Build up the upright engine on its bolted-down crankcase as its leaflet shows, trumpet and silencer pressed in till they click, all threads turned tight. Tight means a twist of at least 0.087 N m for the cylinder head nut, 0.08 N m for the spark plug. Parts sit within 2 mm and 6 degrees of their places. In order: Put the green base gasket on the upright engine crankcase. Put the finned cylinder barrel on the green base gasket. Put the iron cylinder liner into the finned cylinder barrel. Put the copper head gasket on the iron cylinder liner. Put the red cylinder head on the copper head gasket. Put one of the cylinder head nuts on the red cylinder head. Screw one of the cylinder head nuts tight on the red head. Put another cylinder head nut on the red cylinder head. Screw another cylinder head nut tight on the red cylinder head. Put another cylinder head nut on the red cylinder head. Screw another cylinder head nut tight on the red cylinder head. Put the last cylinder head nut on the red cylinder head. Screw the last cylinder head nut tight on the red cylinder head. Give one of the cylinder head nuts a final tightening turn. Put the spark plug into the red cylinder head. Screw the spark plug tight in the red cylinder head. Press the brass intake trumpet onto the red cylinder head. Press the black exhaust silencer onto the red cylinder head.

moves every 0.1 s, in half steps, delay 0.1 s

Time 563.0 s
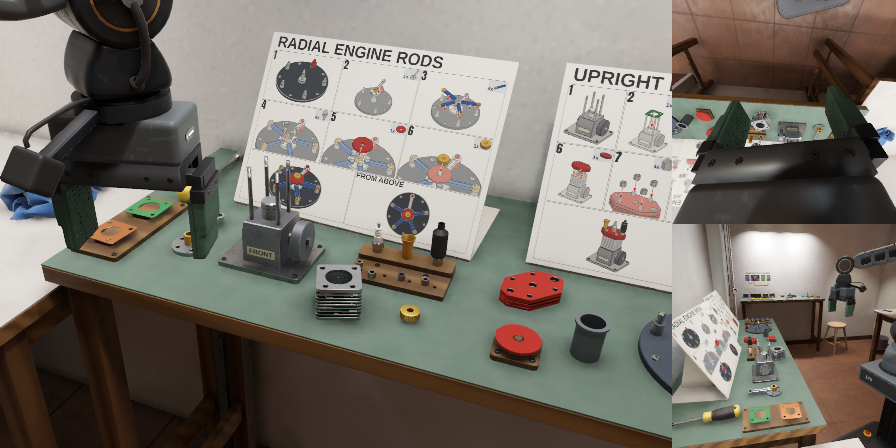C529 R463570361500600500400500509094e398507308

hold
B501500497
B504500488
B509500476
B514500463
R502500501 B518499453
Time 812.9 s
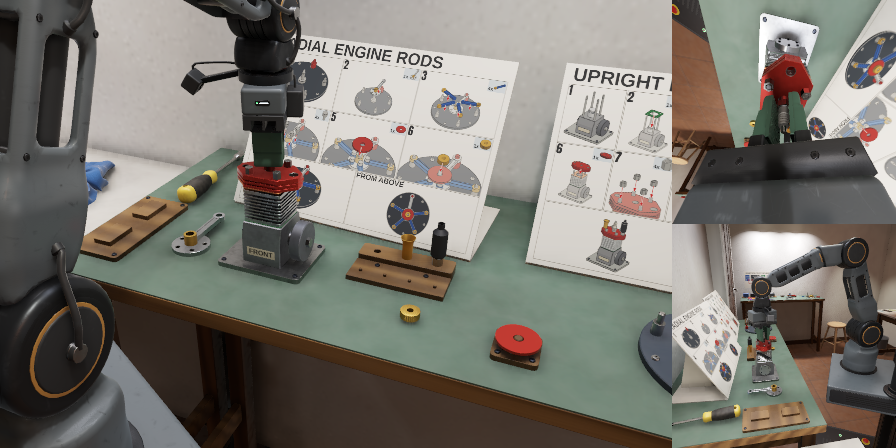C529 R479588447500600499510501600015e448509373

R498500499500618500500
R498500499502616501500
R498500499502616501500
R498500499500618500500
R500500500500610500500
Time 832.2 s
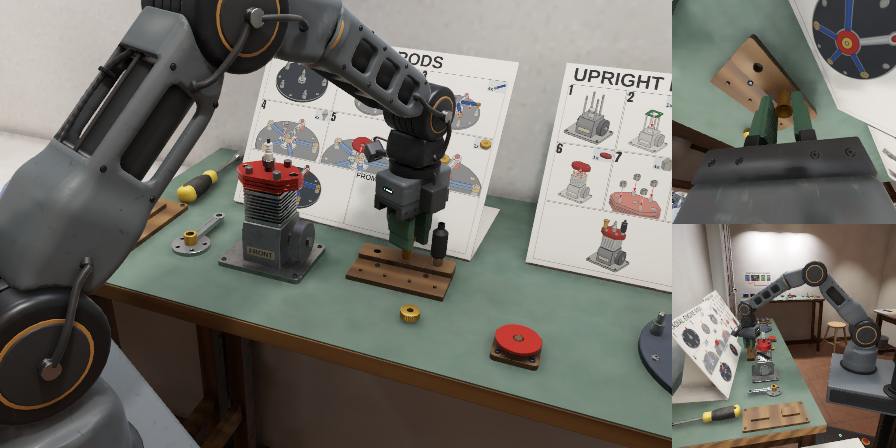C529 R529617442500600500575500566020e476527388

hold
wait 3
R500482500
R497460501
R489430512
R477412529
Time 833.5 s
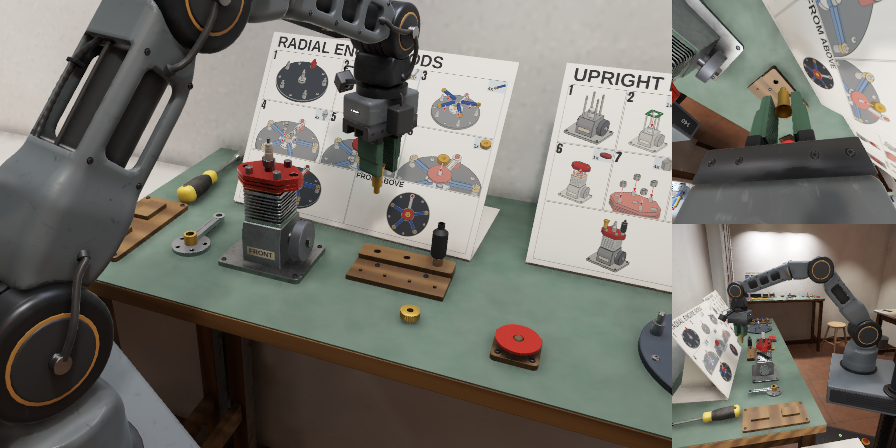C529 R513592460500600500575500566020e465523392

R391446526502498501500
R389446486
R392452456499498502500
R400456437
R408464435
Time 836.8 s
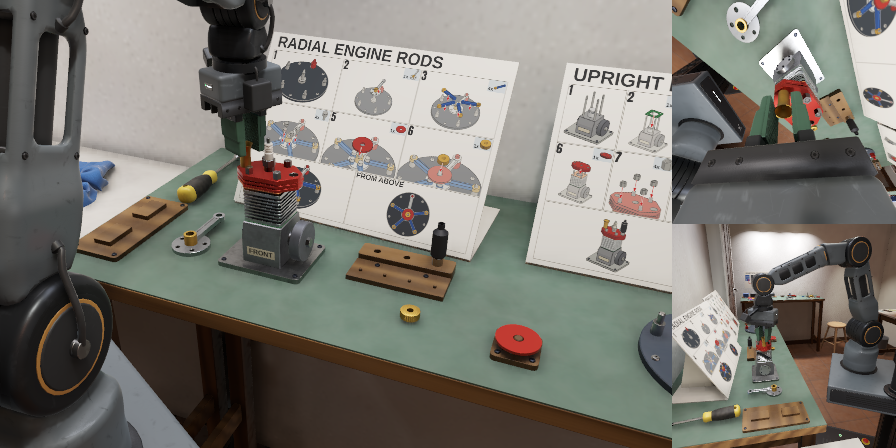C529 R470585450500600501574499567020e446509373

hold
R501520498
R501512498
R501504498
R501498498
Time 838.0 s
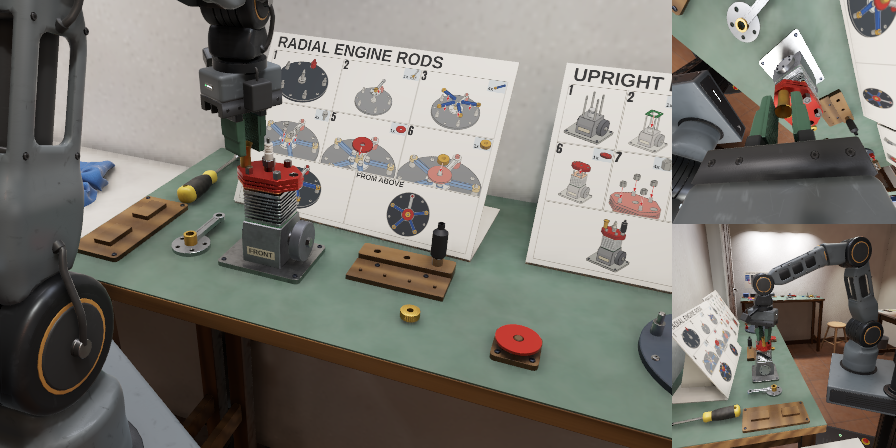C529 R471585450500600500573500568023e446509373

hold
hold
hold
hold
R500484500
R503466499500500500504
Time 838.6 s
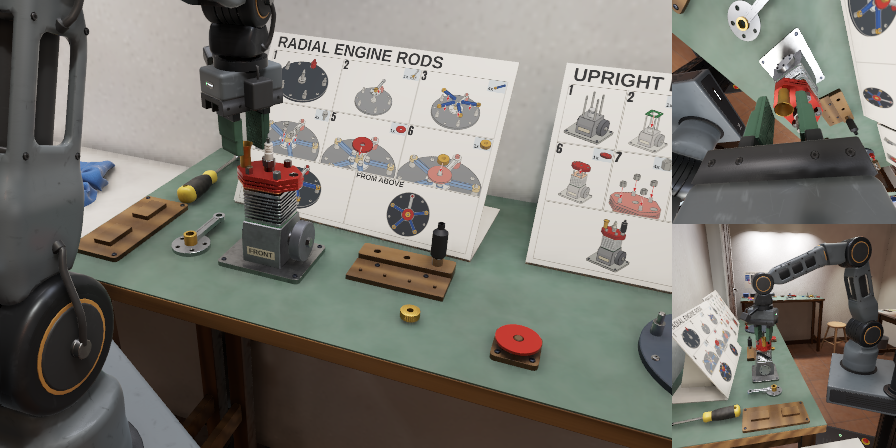C529 R471584450499600500573501568030e446509373

R515448497
R532442495
R560466490
R586500486
R605524485
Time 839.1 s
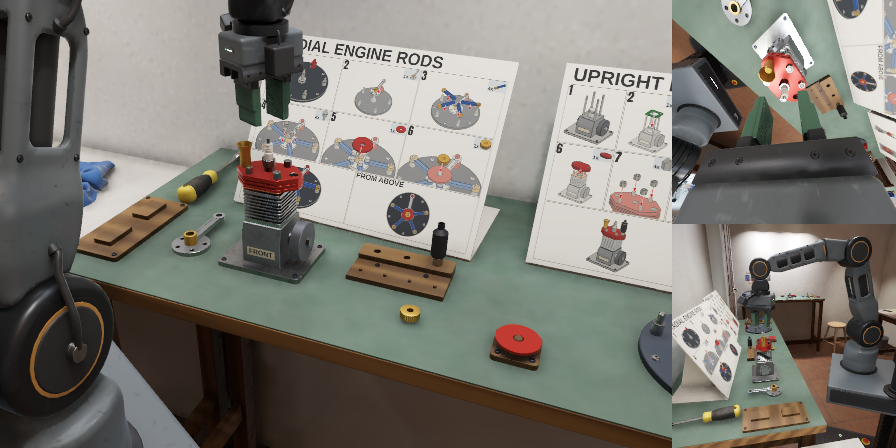C529 R480574449499600500573501568034e447509371

R613534483
R615538482499500497500
R615540479
R615540482
R615540482
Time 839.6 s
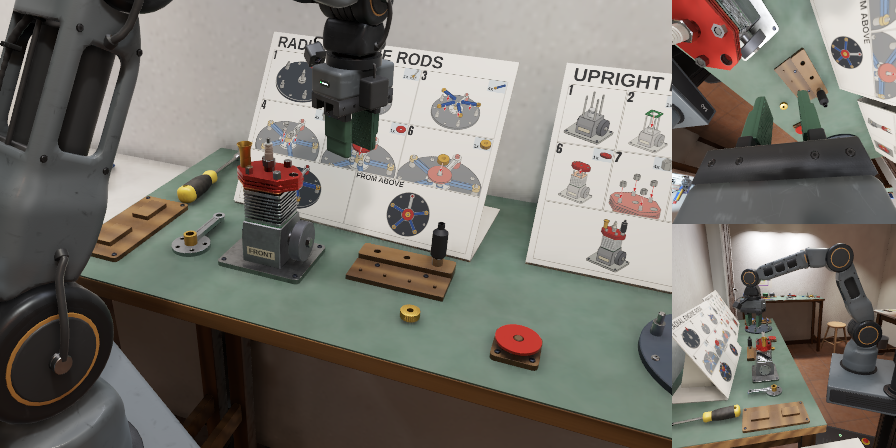C529 R510583444500600500573500568034e458513377

R615542482
R608542482
R586548486
R558554491
R527548497
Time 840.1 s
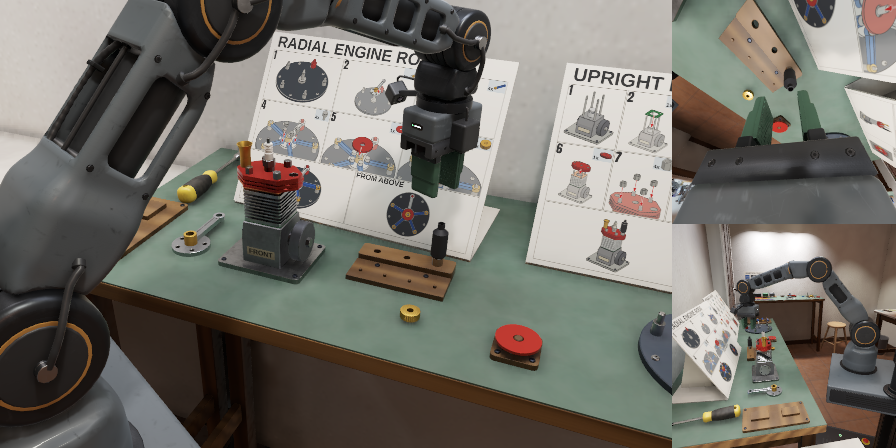C529 R538596439500600500573500568034e477524384

R509538500
R502522501
hold
hold
hold
R498514499500502500500
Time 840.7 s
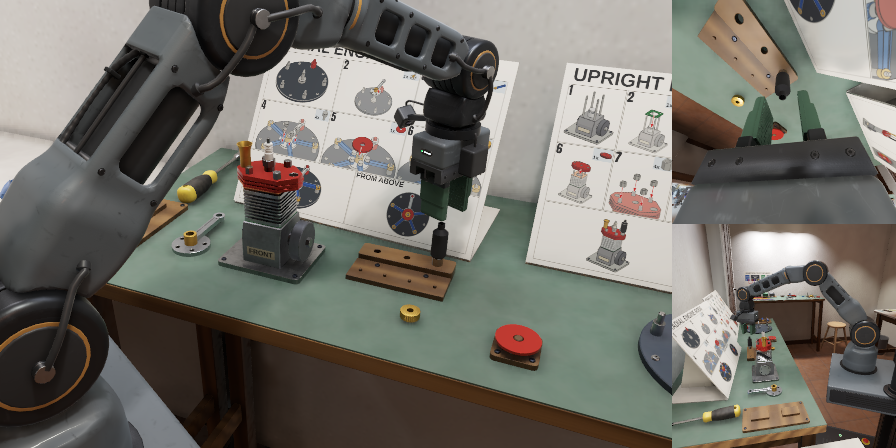C529 R539602439500600500573500568034e478526385

R497530498
R498548499
R500556500
R500548500
R500530500
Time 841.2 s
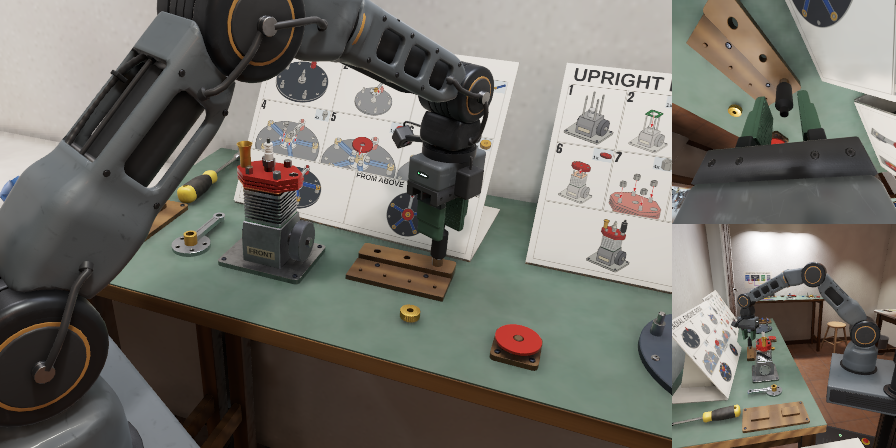C529 R539612439500600500574500567034e480529387

R500514500
hold
hold
R500500500500500500467
hold
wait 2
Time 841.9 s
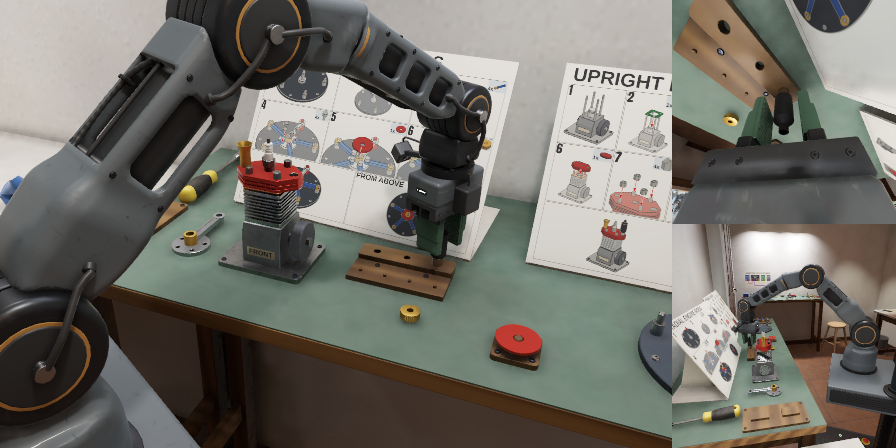C529 R539615439500600500574500567034e481529387

hold
hold
hold
hold
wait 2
R501484498
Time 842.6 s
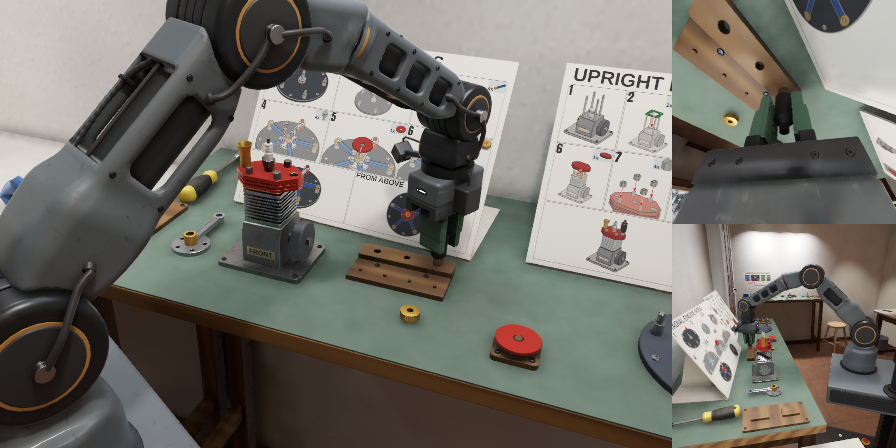C529 R539615439500600500574500567021e481529387

R498464499
R481436501
R461420504
R433418506
R408428508
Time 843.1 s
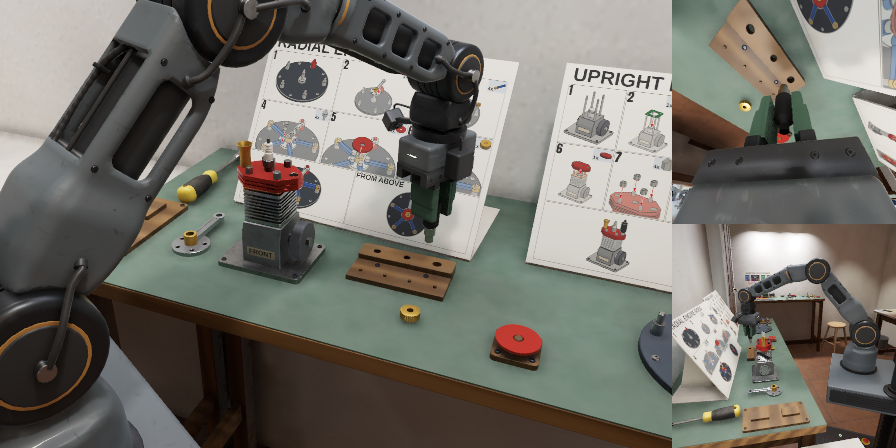C529 R531598439500600500574500567021e473521383

R396432511
R394434510
R396434511
R397434509
R401438509501498503500
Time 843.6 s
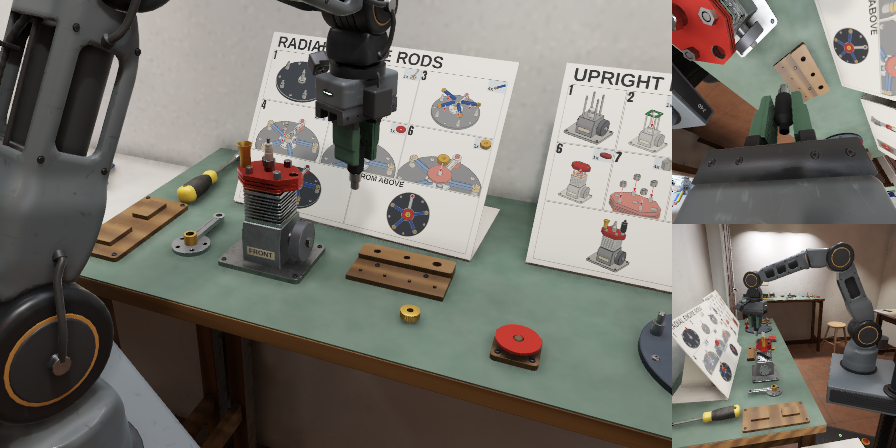C529 R503580442501600500574500567021e455511374

R411450508
R434476507
R459504504
R482526504
R495532502
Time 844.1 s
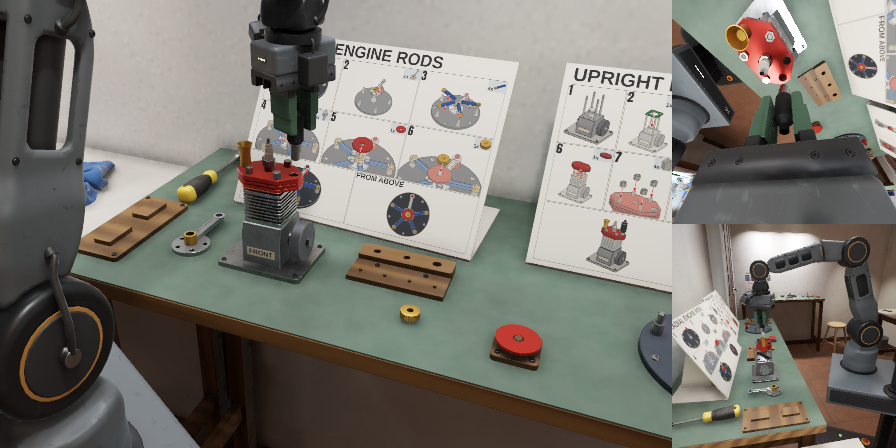C529 R488575444500600500573500568021e449508370

R499522502
hold
hold
hold
R502504501
R502508501
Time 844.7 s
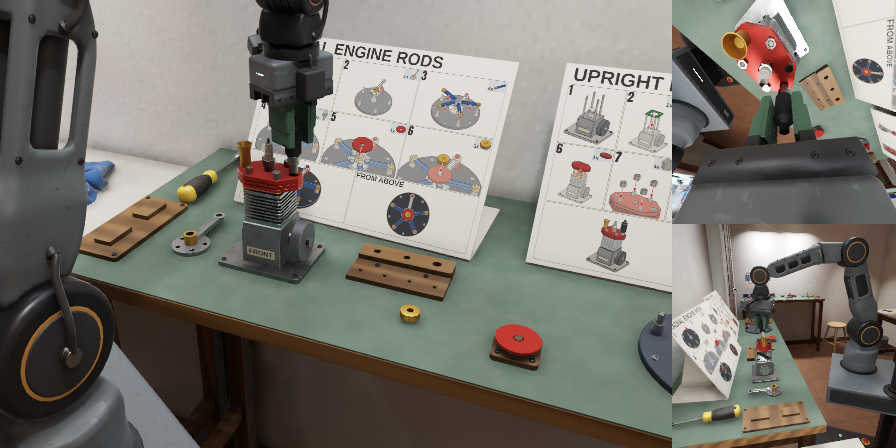C529 R488579444499600500573500568021e449509370

R500510500
R501508498
hold
R500502500
hold
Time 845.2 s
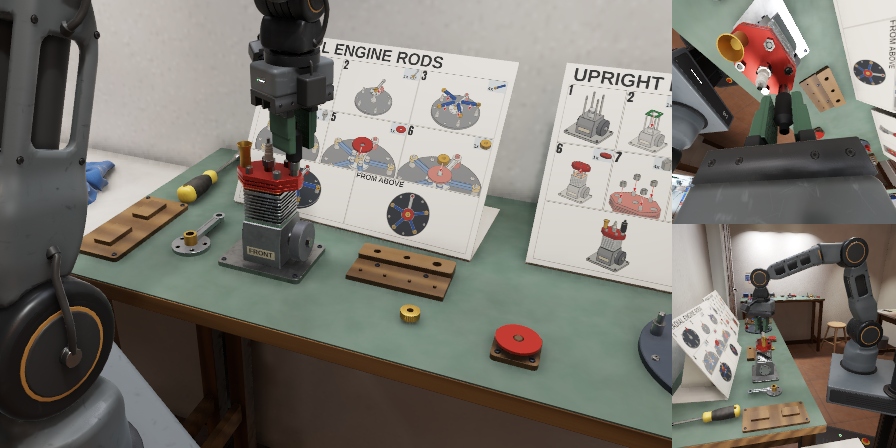C529 R488581444499600500573500568021e450509371

hold
R500508500
R500514500
R500518500
R500516500
R500522500
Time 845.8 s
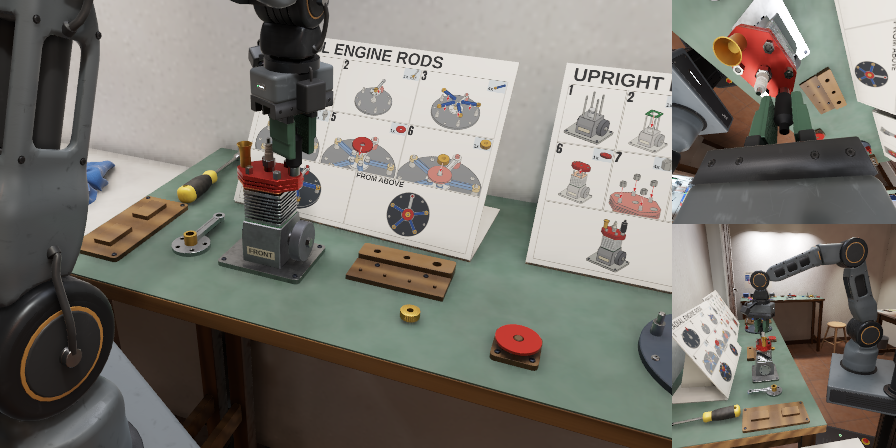C529 R488583444500600500573500568021e450509371

R500528500
R502528501
hold
hold
R503520499
R503512499
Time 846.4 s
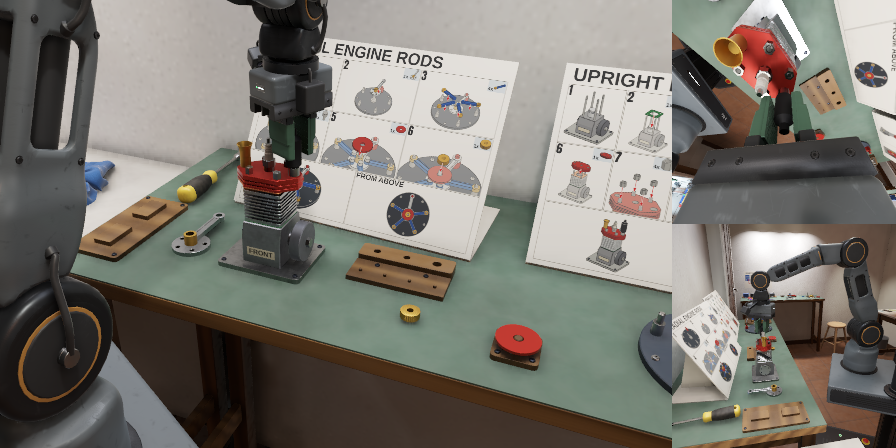C529 R488583444500600501573500568021e450509372

R503504499
R503498499
R503496499
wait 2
R503496499500500500510
R503496499500500500509
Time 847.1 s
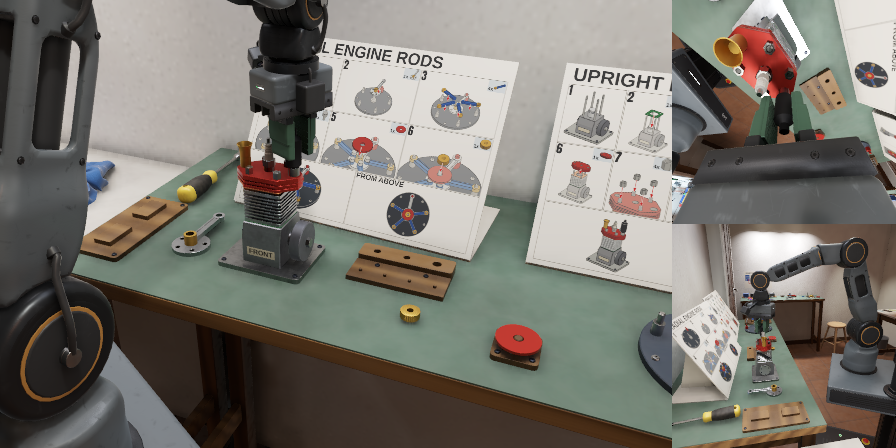C529 R488583444500600501573500568021e450509371

hold
hold
hold
hold
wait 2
R500484500
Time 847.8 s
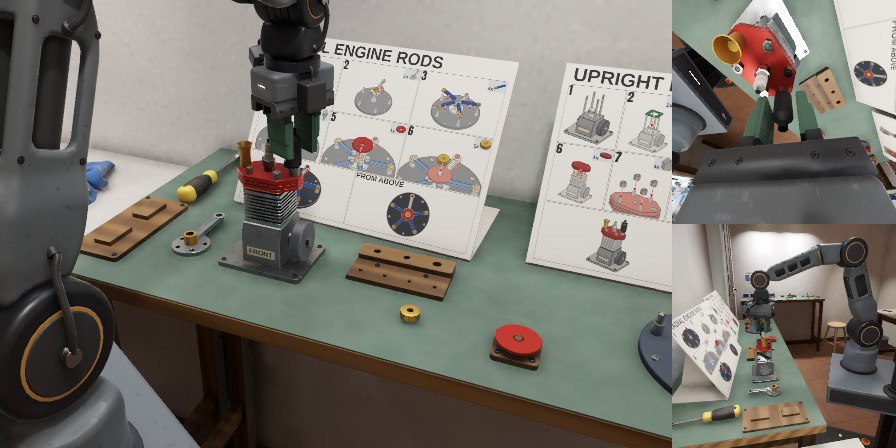C529 R488583444500600500573500568030e450509371

R498462499500500500540
R497432496500500500540
R494410490500500500540
R486404472500502500540
R479412456500502500540
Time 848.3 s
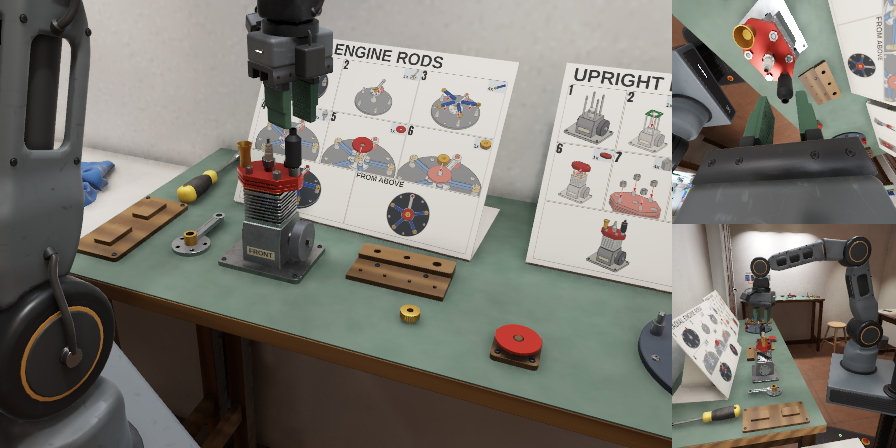C529 R487569443500600501573500568030e448508368

R479434459500500500540
R487458474500498500540
R494482490497500501540
hold
R500502500500500500500
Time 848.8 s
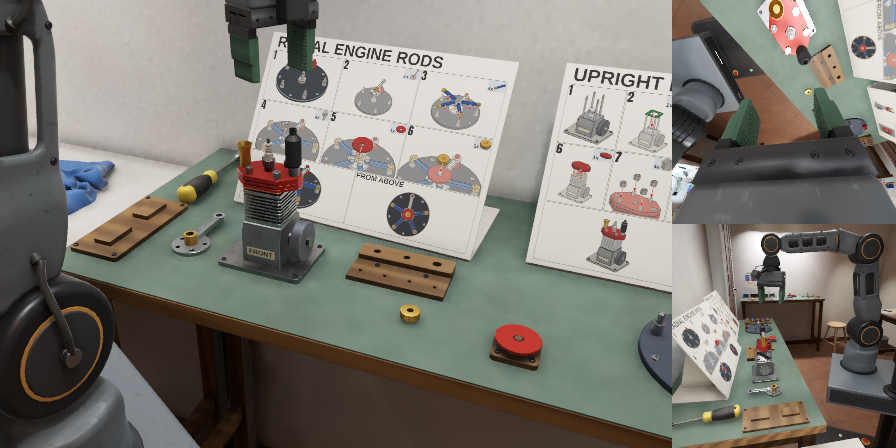C529 R483554435500600500574500568077e444506359

hold
hold
R500500500
hold
hold
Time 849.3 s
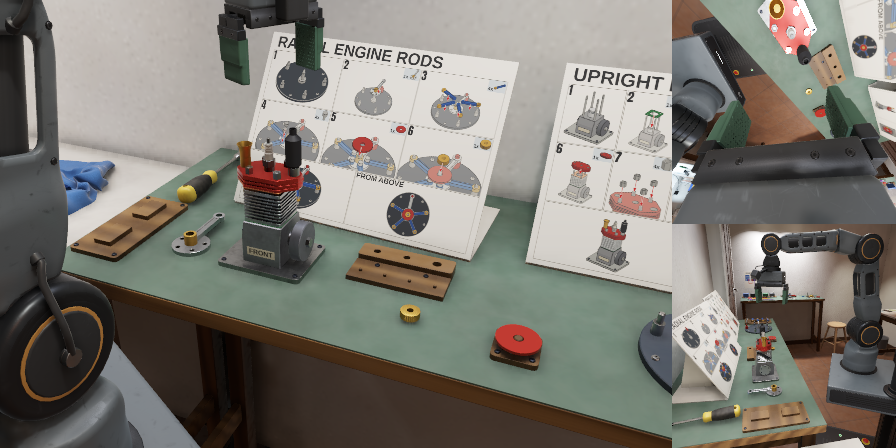C529 R483554435500600500574500568094e444506359

hold
hold
hold
hold
hold
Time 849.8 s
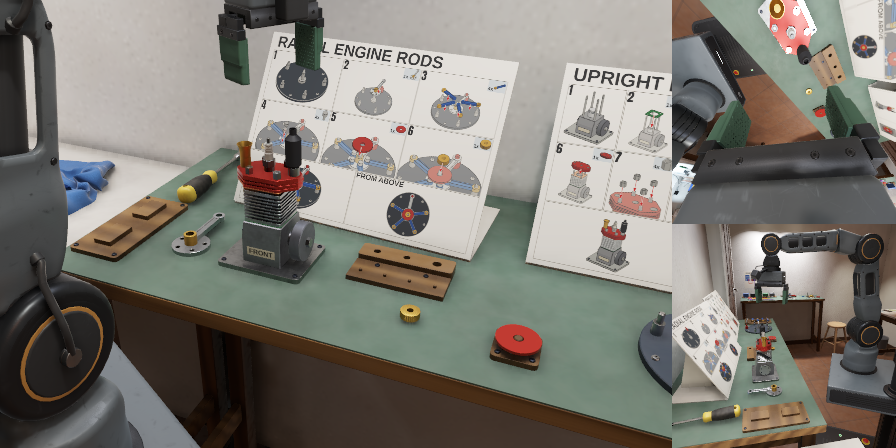C529 R483554435500600500574500568094e444506359

done
